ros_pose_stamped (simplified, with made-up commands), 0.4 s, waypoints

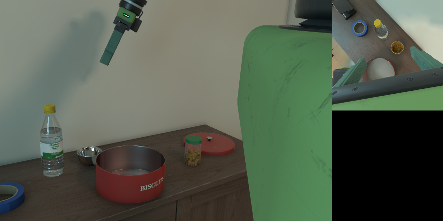R 491 -652 359, 40 11 -91, 26 -97 0, 110. Camera 169 246 487, 15 -95 -29, -98 -17 5
pose: {position: {x: 0.4911, y: -0.6518, z: 0.3586}, orientation: {x: -0.968, y: -0.129, z: -0.211, w: 0.029}}
gripper: {position: 0.1100}

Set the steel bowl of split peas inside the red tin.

pose: {position: {x: 0.5717, y: -0.6789, z: 0.3758}, orientation: {x: -0.960, y: 0.022, z: -0.278, w: -0.008}}
